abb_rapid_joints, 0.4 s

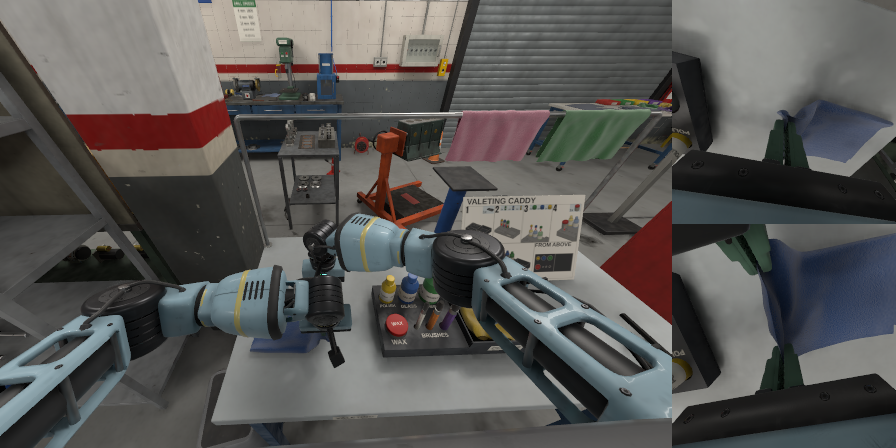R joints 85 0 -101 56 -90 77 -124, 494 7 883, -9 0 -100, 0 100 0, 4. L joints 73 15 -92 102 52 -87 89, 385 4 886, 21 0 -98, 0 100 1, 4. Torso joints 516. Base. Camera 99 -5 1454, 79 -4 -62, -5 -100 0
T_ROB_R: MoveAbsJ [84.9,0.3,-101.0,55.8,-90.4,76.8,-123.5], vmax, fine, tool0;
T_ROB_R: g_MoveTo 3.8;
T_ROB_L: MoveAbsJ [72.8,14.9,-92.1,102.0,52.2,-86.9,88.8], vmax, fine, tool0;
T_ROB_L: g_MoveTo 4.0;
Set_torso [516.3];
Set_base [0.0,0.0,0.0];

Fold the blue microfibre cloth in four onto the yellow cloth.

T_ROB_R: MoveAbsJ [86.1,1.5,-100.1,58.2,-89.9,77.1,-122.8], vmax, fine, tool0;
T_ROB_L: MoveAbsJ [74.3,16.1,-91.7,104.1,53.7,-86.4,89.4], vmax, fine, tool0;
T_ROB_L: g_MoveTo 3.9;
Set_base [0.0,-0.1,0.0];
